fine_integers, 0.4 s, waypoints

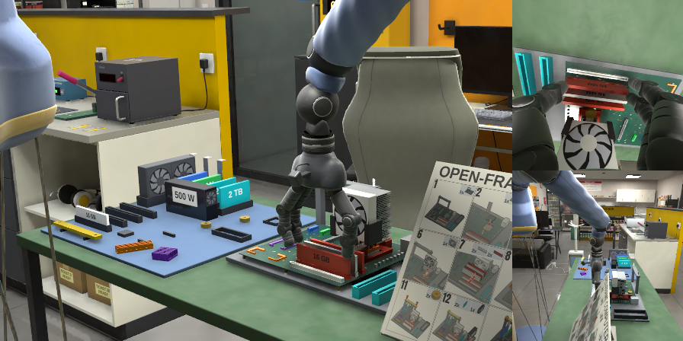R 415 -558 89, 2 1 -100, 37 93 2, 105, tips 0 -64 177, 15 63 178, -15 64 179. Base. Camera -961 -948 577, 91 34 -24, 34 -94 -4
41511,-55780,8872,5830,30727,226,10496,0,-6390,17736,1517,6272,17818,-1517,6440,17918,0,0,0

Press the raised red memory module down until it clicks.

42596,-52074,10624,5840,30802,-19,10467,0,-6402,17668,1517,6310,17816,-1517,6372,17793,15,7,11
